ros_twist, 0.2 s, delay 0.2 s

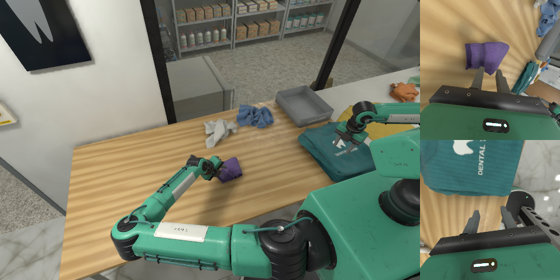R 420 -320 200, -1 0 -100, -94 -35 1, 49. L 551 217 87, 23 -63 -74, 25 -70 67, 28. Base. Camera -24 441 990, 64 -19 -74, -30 -95 -2

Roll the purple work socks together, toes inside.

right_twist: {linear: {x: 0.000, y: 0.000, z: 0.000}, angular: {x: 0.00, y: 0.00, z: 0.00}}
right_gripper: {position: 0.049}
left_twist: {linear: {x: 0.021, y: -0.030, z: 0.021}, angular: {x: 0.54, y: 0.16, z: -0.19}}
left_gripper: {position: 0.035}
cmd_vel: {linear: {x: 0.000, y: 0.000}, angular: {z: 0.00}}
